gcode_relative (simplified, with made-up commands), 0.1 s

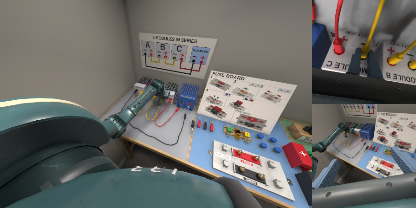R 269 -326 480, 59 70 -40, 76 -65 -2, 110. L 626 331 70, 54 9 -84, -19 98 -2, 14. Base. Head 34 43. Camera 99 46 566, 61 40 -68, 55 -83 0

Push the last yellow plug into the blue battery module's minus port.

T2 G91 G1 X0.0 Y0.0 Z0.0 A0.0 B0.0 C0.0 S29.8
